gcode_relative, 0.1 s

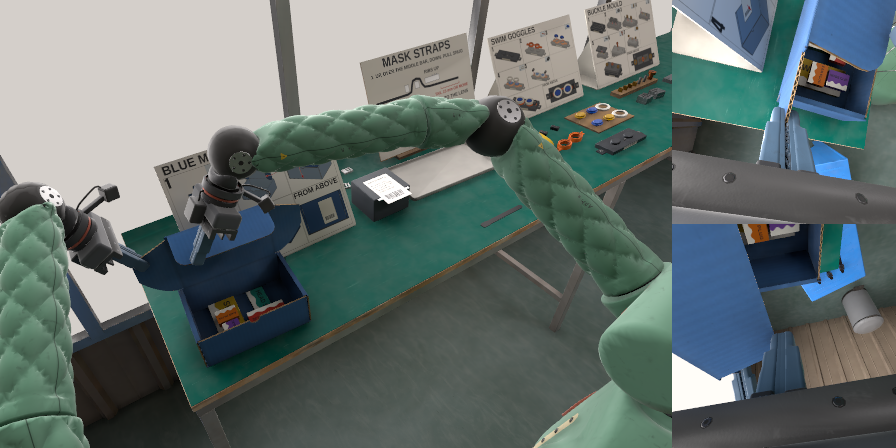R 706 391 223, 6 51 -86, -99 10 0, 0. L 798 474 190, -5 -52 -85, -99 10 -1, 2. Base. Camera 78 538 782, 62 -45 -64, -61 -79 -4

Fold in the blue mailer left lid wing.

T1 G91 G1 X-5.6 Y-15.1 Z11.2 A0.1 B-0.2 C0.2 S15.0
T2 G91 G1 X-0.3 Y-0.3 Z0.3 A0.0 B0.0 C0.0 S0.0
